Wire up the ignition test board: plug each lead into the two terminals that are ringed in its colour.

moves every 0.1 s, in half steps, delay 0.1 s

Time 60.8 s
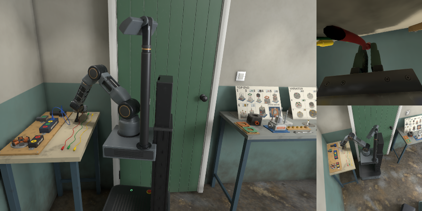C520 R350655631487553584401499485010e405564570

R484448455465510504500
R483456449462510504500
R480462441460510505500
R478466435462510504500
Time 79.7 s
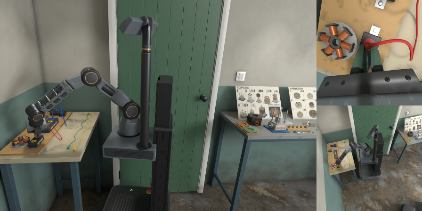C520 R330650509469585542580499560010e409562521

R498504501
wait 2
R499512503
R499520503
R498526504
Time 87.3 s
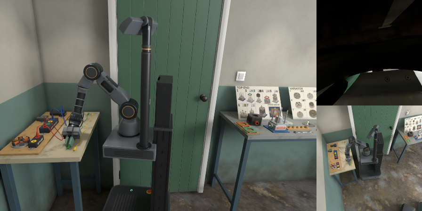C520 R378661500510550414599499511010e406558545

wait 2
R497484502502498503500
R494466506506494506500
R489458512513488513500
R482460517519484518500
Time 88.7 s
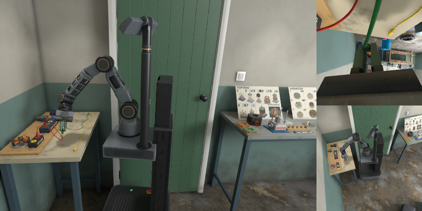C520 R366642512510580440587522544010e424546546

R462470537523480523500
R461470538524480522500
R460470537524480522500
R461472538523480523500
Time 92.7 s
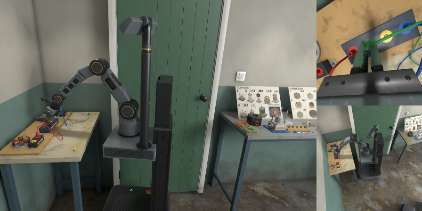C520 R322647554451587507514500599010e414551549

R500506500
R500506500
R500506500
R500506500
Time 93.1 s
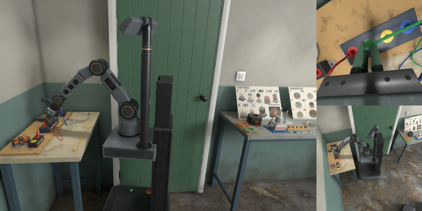C520 R322648554450587507514500599010e414552549

hold
hold
R498510501
R498518501501500497500
R498526501
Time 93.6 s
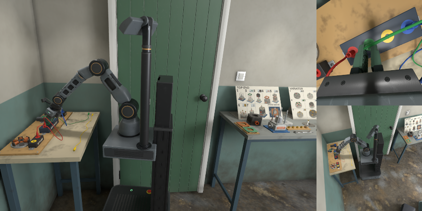C520 R322649554450586507514500599010e413553549

R497528502
R498530501
hold
R501524502
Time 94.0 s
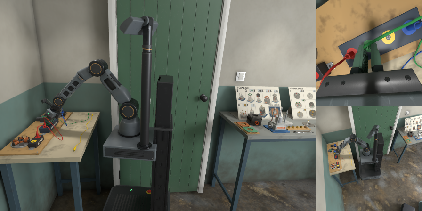C520 R322650554449586507514500599011e412553549

R501518502
R503512501
R503506501
R503504501
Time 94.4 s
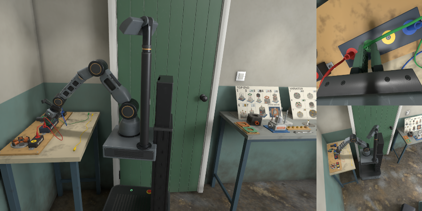C520 R322650554449586507514500599011e412553549

R503502501
hold
hold
R503502501500500500510
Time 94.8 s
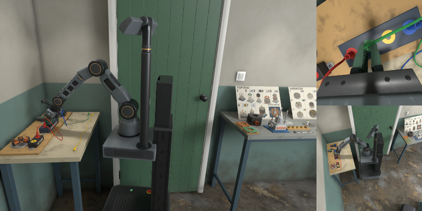C520 R322650554451587507514500599011e412553549

R503502501500500500505
hold
hold
hold
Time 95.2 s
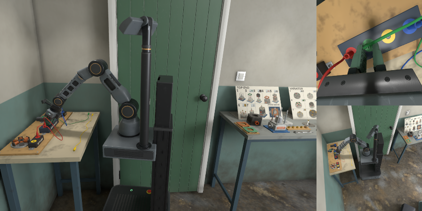C520 R322651554450586507514500599018e412553549

hold
R498496501
R498488501
R497480499
R497480499
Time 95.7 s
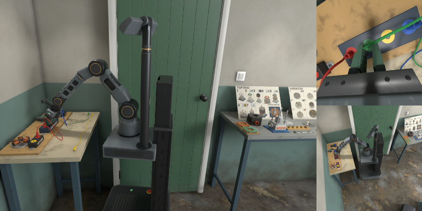C520 R322650554451587507514500599016e413553549

R498486501
R498494501
hold
hold
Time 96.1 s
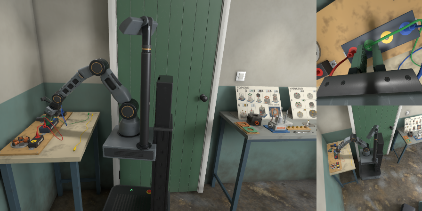C520 R322646554451587507514500599016e414552549

R500500500500500500484
hold
hold
hold
hold
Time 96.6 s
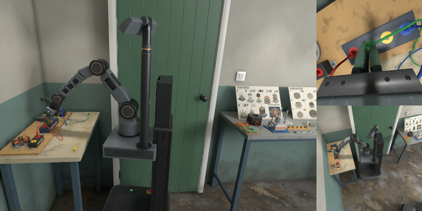C520 R322647554451587507514500599006e414552549

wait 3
R500506500
R498514501
R497522499
R496530501
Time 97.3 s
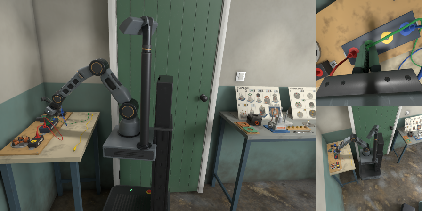C520 R322647554450586507514500599005e414552549

R497536502
R497540502
hold
hold
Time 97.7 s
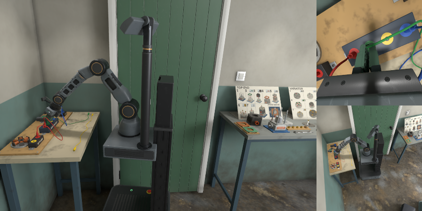C520 R321647554447585507513500599005e413552549

R498530501
R500522500
R501516502
R503510501
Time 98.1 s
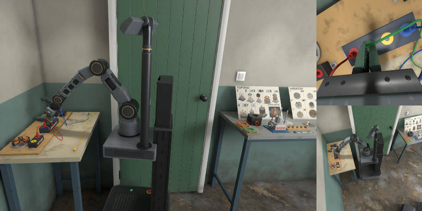C520 R321647554448585507513500599005e414552549

R503506501
R503504501
hold
hold
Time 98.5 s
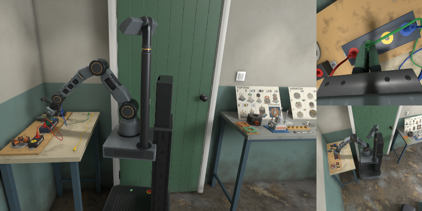C520 R322647554450586507514500599005e414552549

R500512500
R500518500
R498526501
R498532501499500496500
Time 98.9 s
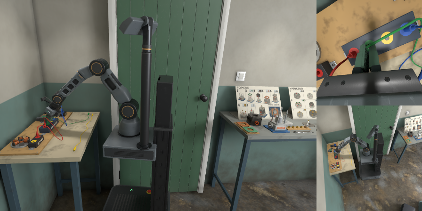C520 R321647554449586507514500599005e414552549

R501534502
R503536501
hold
R503528501
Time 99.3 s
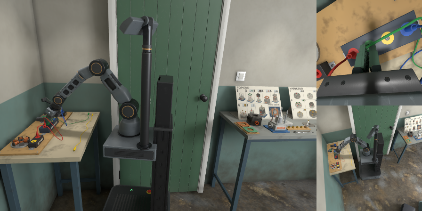C520 R322648554448585507513500599006e413552549

hold
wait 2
R503520501
R503514501
R501508502
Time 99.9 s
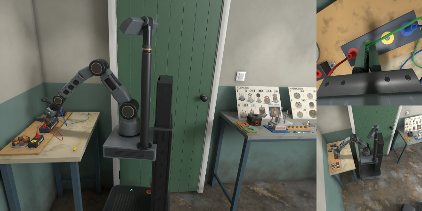C520 R322648554449586507513500599006e413552549

R500504500
R500500500
R500498500
hold
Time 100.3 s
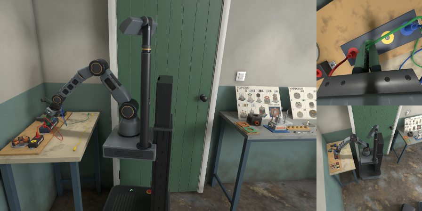C520 R322648554451587507514500599006e413552549

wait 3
R498496501
hold
hold
R500496500501500502513
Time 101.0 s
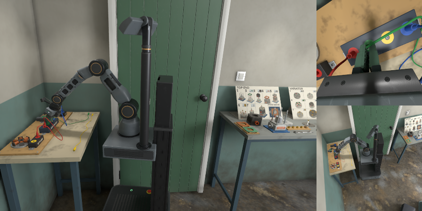C520 R322648554451587507514500599006e413552549

hold
hold
R501500502
hold
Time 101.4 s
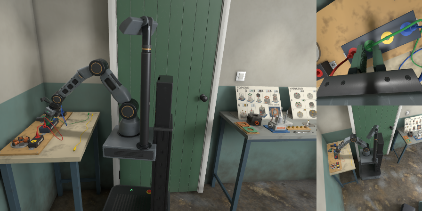C520 R322647554451587507514499599019e413552549

hold
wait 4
R500502500
hold
R500502500
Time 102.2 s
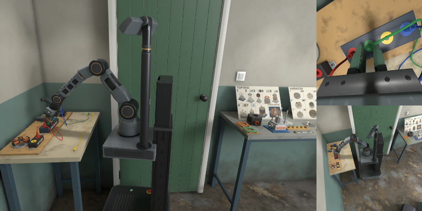C520 R322647554451587507514499599019e413552549

hold
hold
R508478502
R517454503
R528436517504496495500
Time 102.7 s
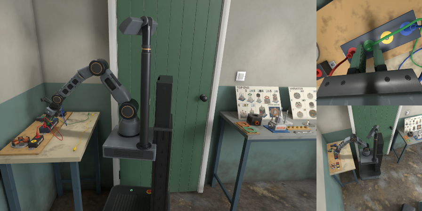C520 R322646554451587507513499599019e414551549

R536432532511490491500
R535444542514482486500
R534464547519478482500
R530478552523476480500
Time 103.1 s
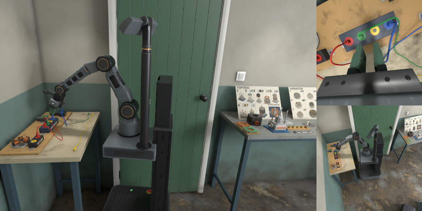C520 R329633560456589510506492600019e424546550

R528484553523476480511
R528490553523476480500
R528494556523476480500
R526498557521476481500
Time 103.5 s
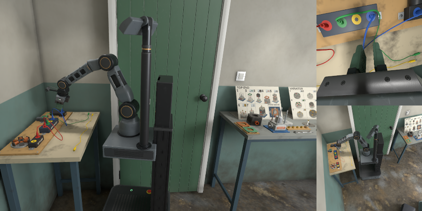C520 R335629572467593518485477596019e427544552

R526502557523476480500
R526504557523478480500
R526506557523478480500
R526508557523476480500
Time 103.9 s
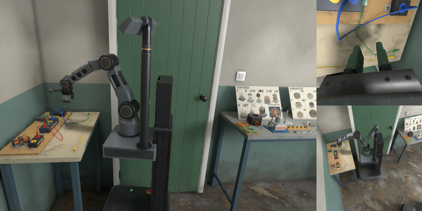C520 R341629584476593528464465587030e427544554

R524510558523476480500
R523510557523476480500
R522512555523476480500
R524514554523476480500
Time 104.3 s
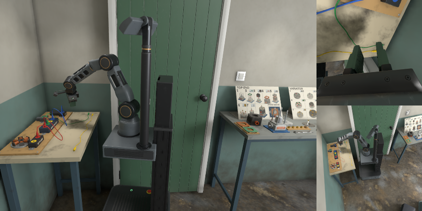C520 R347631596484591539444459572030e427545557

R522514555521476481500
R521514553521476481500
R520516552523478480500
R519518550523476480500
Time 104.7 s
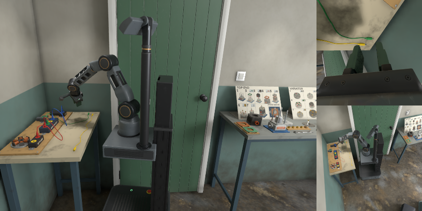C520 R351634608488585551426458553030e425546559

R518516548521476481500
R518518545523476480500
R517520544523476480500
R516518542521476481500
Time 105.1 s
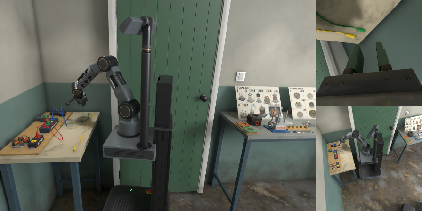C520 R356638620491576564411465529030e422548563

R515518540521478481500
R514520539524476482500
R512522535524476482500
R512522533523476480500
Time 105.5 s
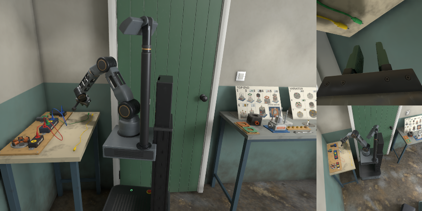C520 R359642628489568572404474510030e421550566

R510520529523476480500
R509522525523476480500
R506522520521476481500
R504522514518480483500
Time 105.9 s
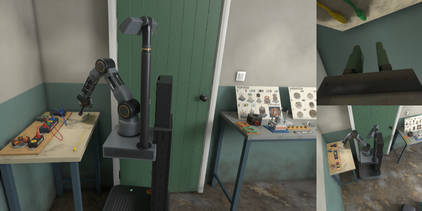C520 R361647634484557581401488489030e417553569

R501518509514484488500
R502520506510490493500
R502520503
R501514502
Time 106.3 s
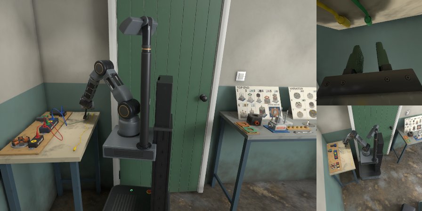C520 R362652636479550584403500476030e414557572

R500504500500500500500
hold
hold
R494506499499500498492
R489514498
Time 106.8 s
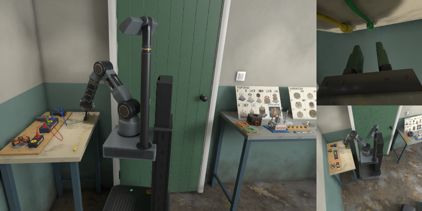C520 R362653636479550584403500476030e413557572

R488524496500498500500
R491528497
R494528499
R497522499
